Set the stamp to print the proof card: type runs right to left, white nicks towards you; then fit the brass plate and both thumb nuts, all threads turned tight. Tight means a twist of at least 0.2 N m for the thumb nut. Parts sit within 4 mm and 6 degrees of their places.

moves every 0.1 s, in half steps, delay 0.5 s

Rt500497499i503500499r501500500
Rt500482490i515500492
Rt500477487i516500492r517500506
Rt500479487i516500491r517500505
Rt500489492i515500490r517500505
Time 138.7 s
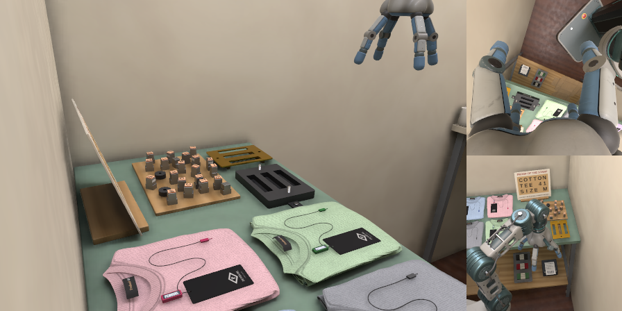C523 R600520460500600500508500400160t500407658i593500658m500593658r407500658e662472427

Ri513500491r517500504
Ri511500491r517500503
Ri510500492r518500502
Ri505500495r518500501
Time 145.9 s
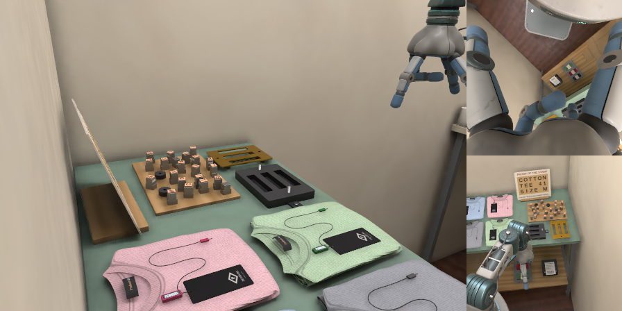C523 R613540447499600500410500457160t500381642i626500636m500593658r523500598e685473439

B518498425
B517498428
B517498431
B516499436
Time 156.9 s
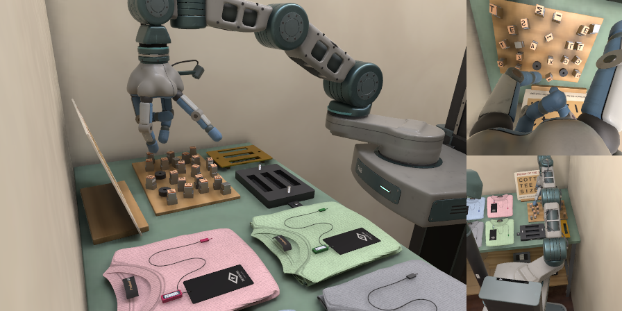C523 R463560419500600500485500401027t500480658i626500636m500527660r523500598e527504450

R539532463500390498500
R534530470500394500500
R522528479500416500500
R513524487498446498500
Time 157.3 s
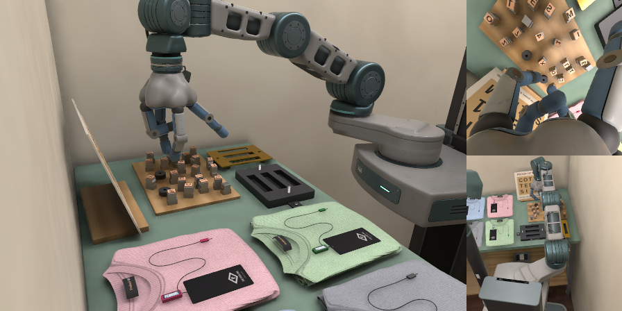C523 R470564412499600500560500420021t500480658i626500636m500520658r523500598e528508450

R507514494498474498500
hold
hold
hold
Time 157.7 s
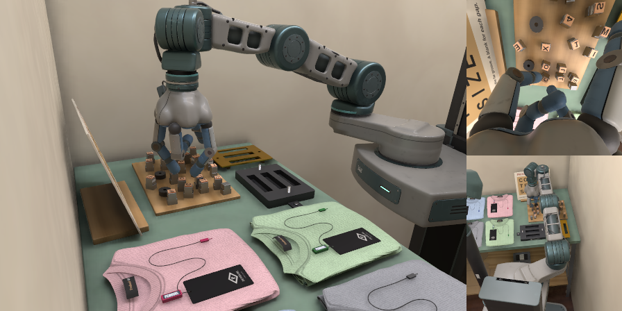C523 R478571405499600500599501487021t500480658i626500636m500520658r523500598e528514448

hold
hold
hold
R500512500
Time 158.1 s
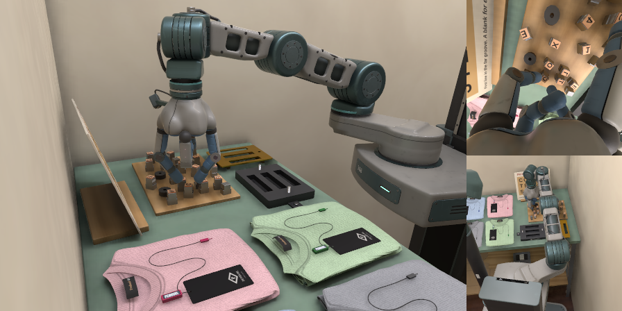C523 R479573403500600499600500504021t500480658i626500636m500520658r523500598e527517447

R500524500502498500500
R500526500
R500518500500500500500
hold
R500502502
hold
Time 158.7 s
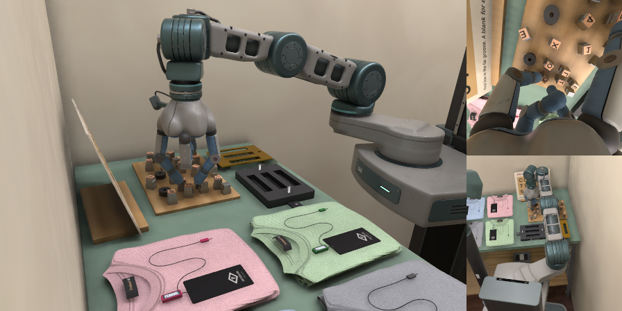C523 R479575403500600499600500504021t500480658i626500636m500520658r523500598e527518447

hold
Rt500504500m500496500
hold
hold
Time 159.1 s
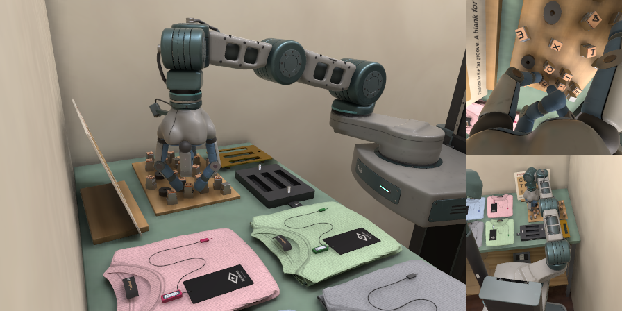C523 R479578404500600500600500504021t500480658i626500636m500520658r523500598e527522447

hold
Rm500498499
Rt500502499m500497498
Rm500496498
Rt500503499m500495498
hold
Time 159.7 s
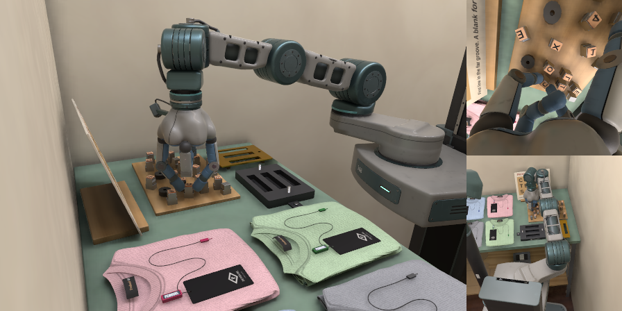C523 R479578404500600500600500504014t500484658i626500636m500517658r523500598e527522447

Rm500495498
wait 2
R500488500
R500476500
R500464500
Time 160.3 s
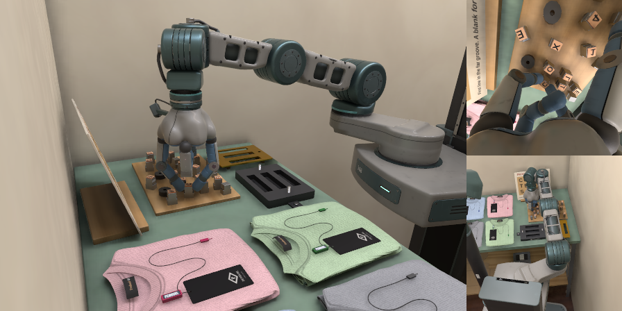C523 R479578404500600500600500504013t500484658i626500636m500516657r523500598e527522447

R500460500500504500500
R505468503500518500500
R512478508502538498500
R524486515503570497500
R535490519503596497500
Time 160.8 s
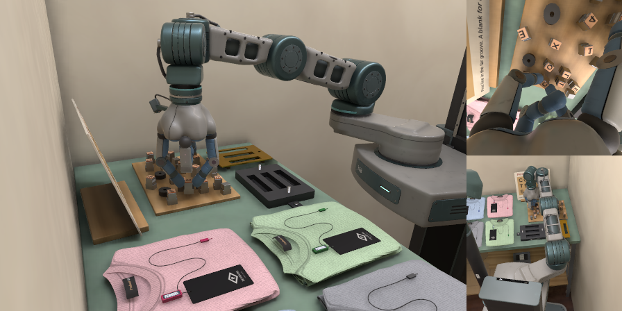C523 R479575404500600500600500504013t500484658i626500636m500516657r523500598e527520447

R545494527505610497500
R550494530505612497500
R552498530507612496500
R554498531507612496500
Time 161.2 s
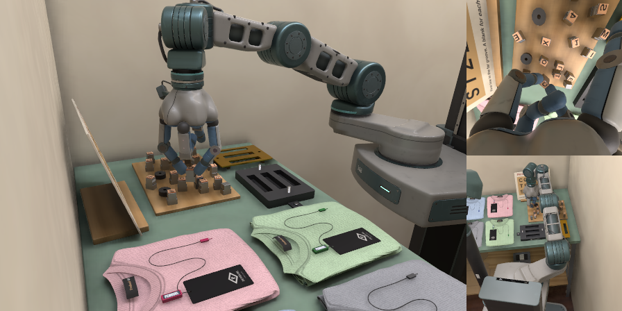C523 R481569405501600500599499485013t500484658i626500636m500516657r523500598e529513447

R554500531510612498500
R552500531510612498500
R552502530510610498500
R552504530512610499500e558462512
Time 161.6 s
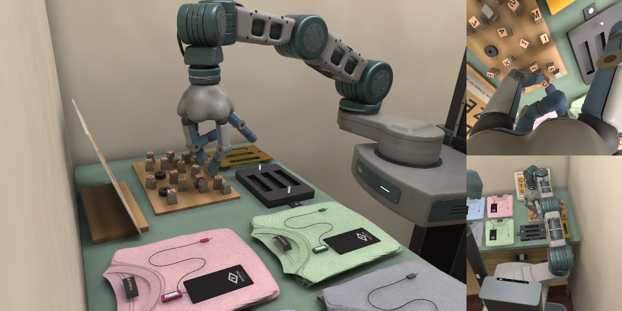C523 R490568410504600502558499419013t500484658i626500636m500516657r523500598e539509452

R547506528514610499500
R540506524514606499500
R527508519510584500500
R519512510508556500500
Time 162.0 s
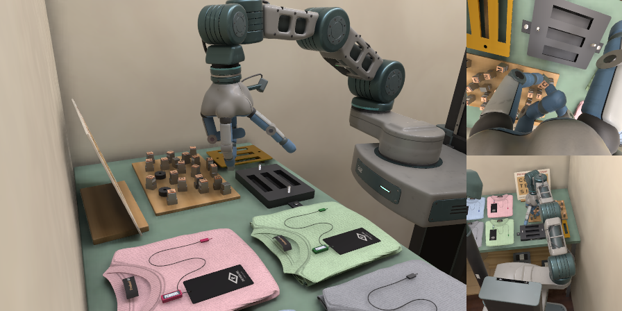C523 R502568417508600503479505402013t500484658i626500636m500516657r523500598e552505457

R509508504504528501500
R502504502502508500500
hold
hold
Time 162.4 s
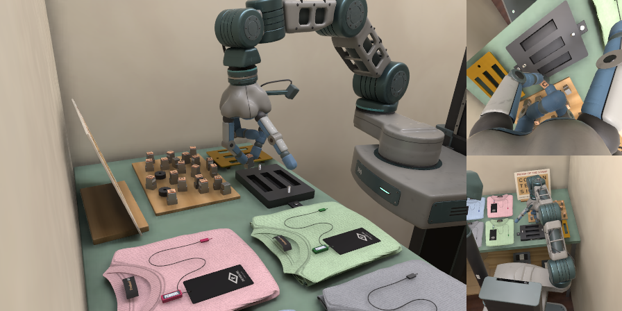C523 R511569422511599505417512445013t500484658i626500636m500516657r523500598e562497460

hold
hold
hold
R500508498e502510498
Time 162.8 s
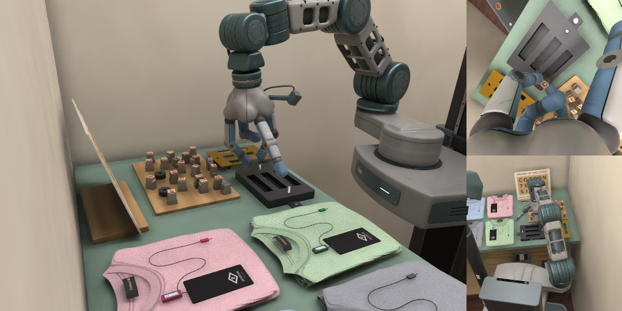C523 R513570423512599506408513462013t500484658i626500636m500516657r523500598e563495460

R500516498
R500520500
R500518500
R500516500
R500512500
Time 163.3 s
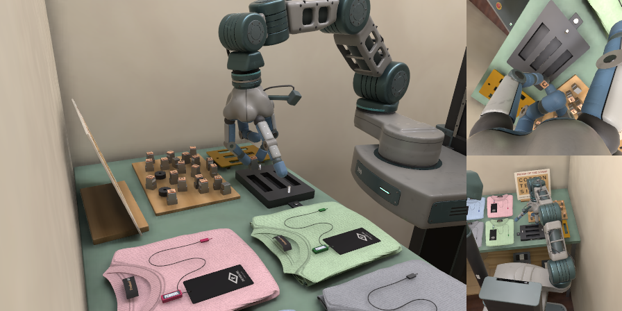C523 R513571423512599506409513462013t500484658i626500636m500516657r523500598e563495460

hold
hold
R498500498
R493500497
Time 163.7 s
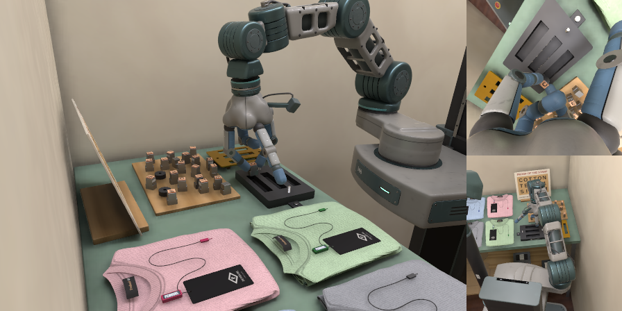C523 R513574423512599506409513462013t500484658i626500636m500516657r523500598e563497460

R493500497
R498502498498500502500
R502502502494500510500
R507504503492502518500
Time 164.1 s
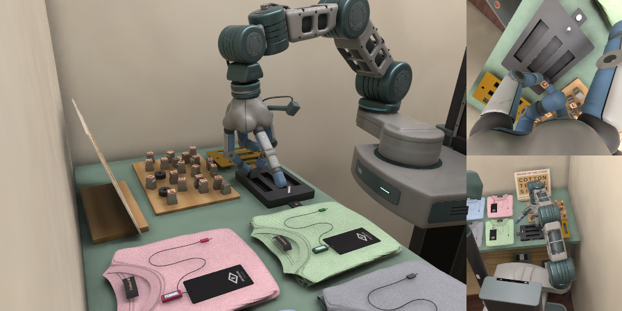C523 R513576423512599506409513461013t500484658i626500636m500516657r523500598e563498459

R509506502498500519500
R507510505503500516500e529480494
R503510503506500509500e515482495
R501508504503500505500e503488497
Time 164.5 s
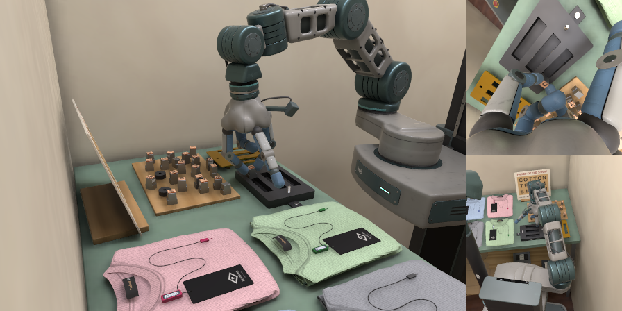C523 R512576423511599505409512461012t500484658i626500636m500516657r523500598e562498459

hold
hold
hold
Rt500494500m500506500
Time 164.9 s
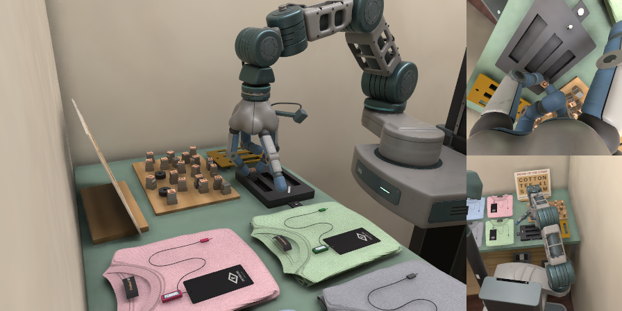C523 R513578423499600504408501462012t500484658i626500636m500516657r523500598e570494460

Rt500491500m500507500
Rt500489499
Rt500496500
Rt500502500m500500501
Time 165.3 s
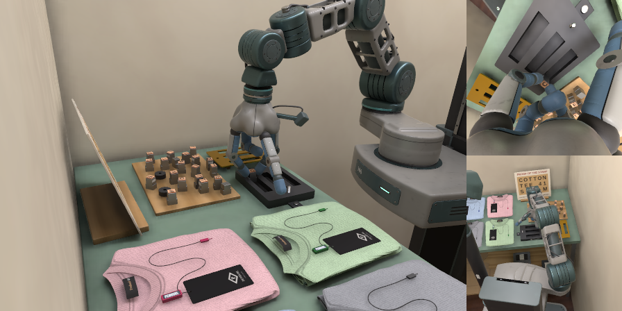C523 R513578424498600505408500462012t500484658i626500636m500515657r523500598e571493460

Rt500505500m500499500
Rt500505500m500498500
hold
hold
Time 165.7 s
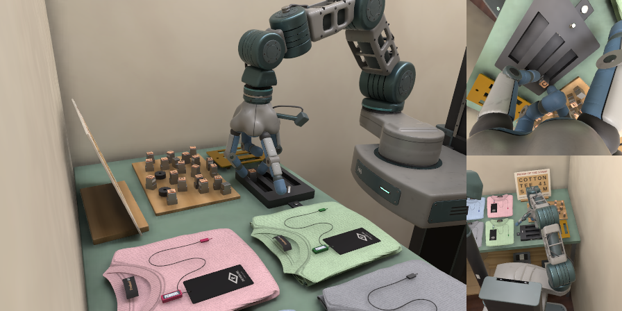C523 R513578424498600505408500462028t500475657i626500636m500521657r523500598e571493460

hold
R500482500
R498466500e497478507
R489468505
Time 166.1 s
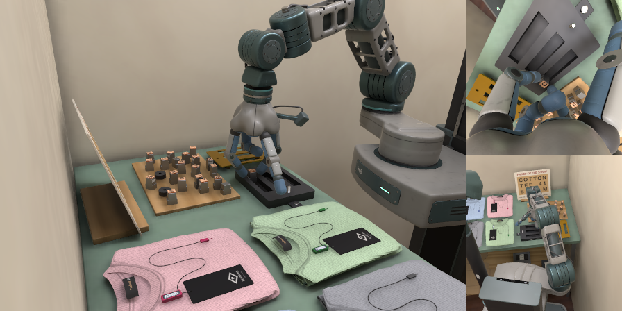C523 R513578424498600505408500462022t500479658i626500636m500521658r523500598e571493460

R472480510
R447486520500498498500
R420490528498496498500
R397494535498496498500
R386496540498496498500
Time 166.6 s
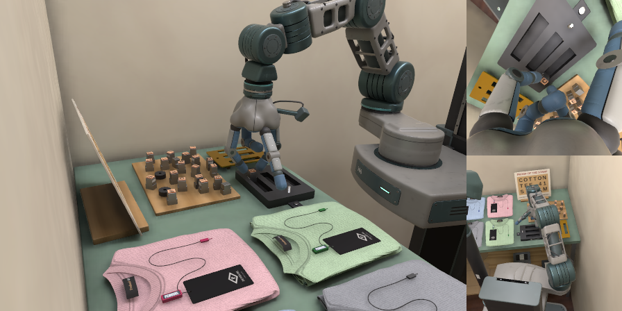C523 R513575424497600505408499462021t500480658i626500636m500520657r523500598e571491460

R382498542e412542501
R380498543498496500500
R380500543
R380504541498498500500
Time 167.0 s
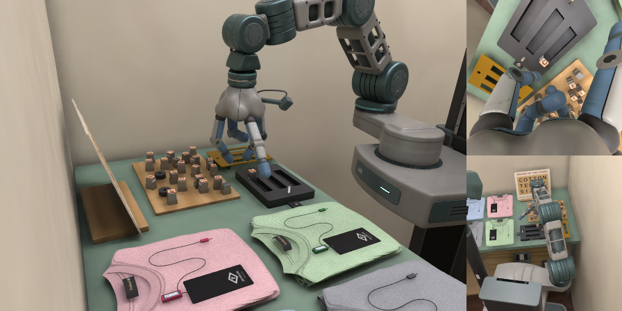C523 R502571427498600504408500460021t500480658i626500636m500520657r523500598e563492461

R392506538498498500500
R407508533498496500500
R433510523
R458514513498498502500e469514497
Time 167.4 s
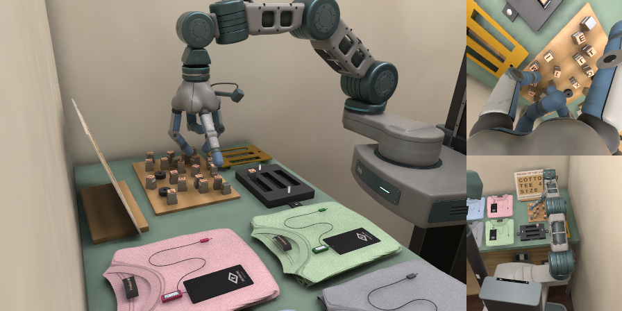C523 R478570436500600502409501458021t500480658i626500636m500520657r523500598e544500462

R481508508e490502502
Re500496502
R500500500
hold
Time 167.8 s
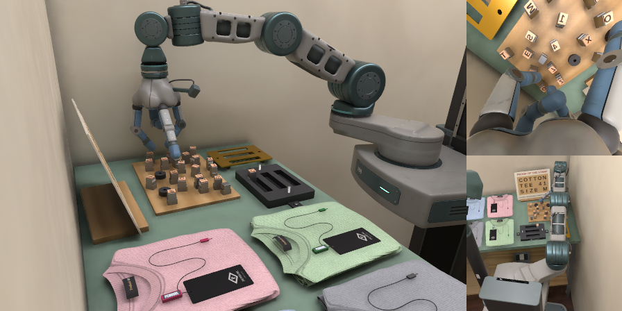C523 R455571444501600501411501455021t500480658i626500636m500520657r523500598e525509461

hold
hold
hold
R500512500
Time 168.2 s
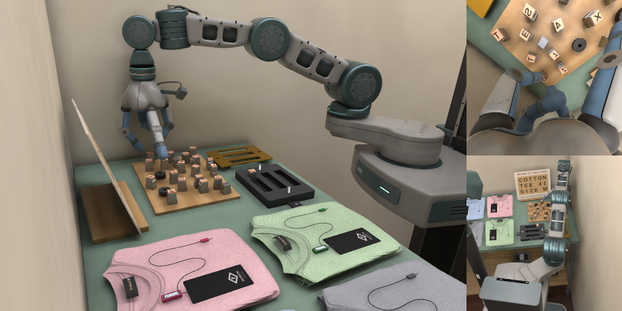C523 R450573446500600500411500454021t500480658i626500636m500520657r523500598e520511460

R502524502
R502526502
R500520502
R500510500
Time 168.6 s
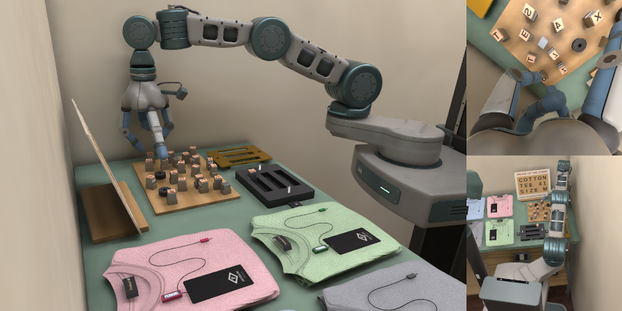C523 R450573446500600500411500455021t500480658i626500636m500520657r523500598e520511460

hold
hold
hold
Rt500504500m500496500
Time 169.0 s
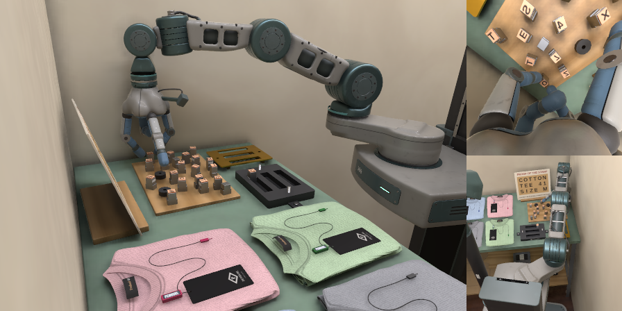C523 R450577446500600500411500455021t500480658i626500636m500520657r523500598e520511460

hold
hold
hold
Rm500498500
Rt500502499m500497500
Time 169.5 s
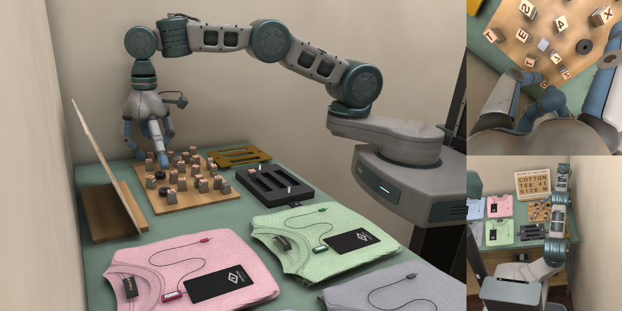C523 R450578446500600500411500455021t500480658i626500636m500520657r523500598e520512461

Rm500496500
Rt500503499m500496499
Rt500503499m500495498
Rt500504499
Rm500496497
hold
R500498500
R500488500
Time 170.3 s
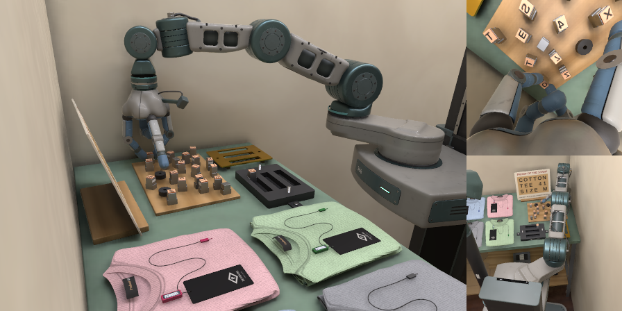C523 R450578446500600500411500455012t500484658i626500636m500516658r523500598e520512461

R500476500
R500464500
R502460500
R513466495e509472496
R528476488502500498500e521466493
R554486478503500495500
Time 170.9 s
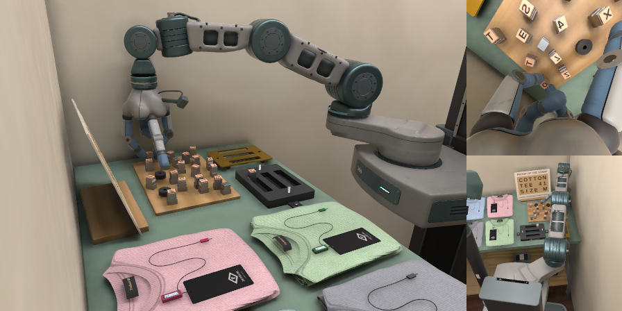C523 R450577446500600500411500455012t500485658i626500636m500516658r523500598e521511461

R581490466503500495500
R604492459503500493500
R617494454503502493500
R620498451503502493500
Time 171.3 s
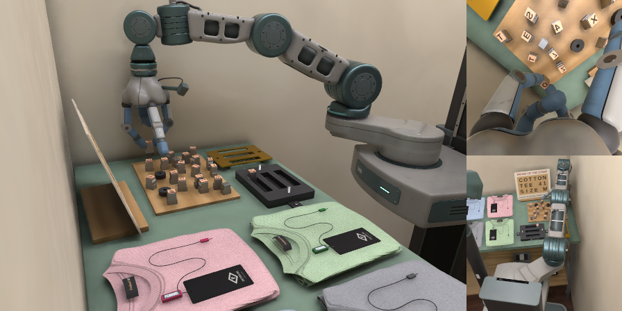C523 R451570446500600500411500455012t500485658i626500636m500516658r523500598e522507460

R622498448503500493500
R622500448502500491500e570470501
R620502449502502491500
R611506455502502491500
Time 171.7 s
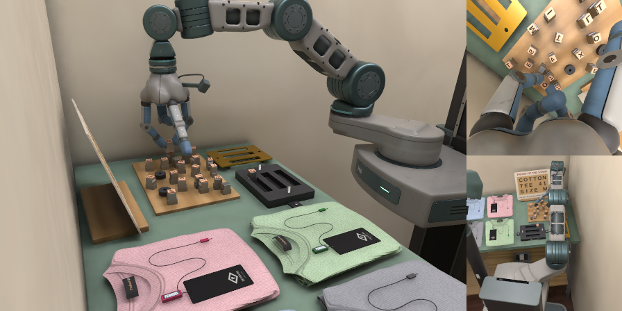C523 R466568439503600502411503455012t500485658i626500636m500516658r523500598e533498460

R596508460
R567512471501500494500
R541514483
R517518492
